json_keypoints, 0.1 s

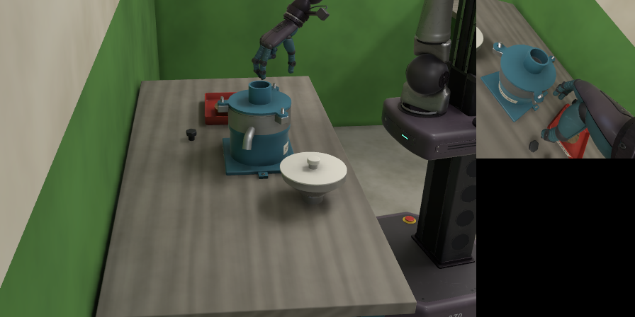R 494 -57 197, -1 0 -100, 98 18 -1, 75, tips 15 2 124, 24 92 126, 6 92 125, -10 41 66, -21 40 59. Base. Camera 996 1455 784, -22 -85 -48, -97 25 0
{"arm": {"points": [495.2, -57.1, 316.8, 447.8, -65.0, 197.0, 541.1, -48.2, 196.5], "thumb": [15.0, 2.1, 124.5], "index": [24.1, 92.0, 125.6], "middle": [5.8, 91.8, 125.4], "ring": [-10.2, 40.7, 65.7], "little": [-21.3, 39.6, 58.9]}, "base": [0.0, 0.0, 0.000]}

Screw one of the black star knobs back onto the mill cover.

{"arm": {"points": [466.9, -95.8, 266.4, 421.3, -111.4, 146.7, 510.7, -79.5, 146.2], "thumb": [15.0, 1.4, 124.6], "index": [24.1, 92.0, 125.7], "middle": [5.8, 91.6, 125.4], "ring": [-10.2, 39.9, 65.9], "little": [-21.5, 38.6, 59.6]}, "base": [0.2, 0.1, 0.000]}
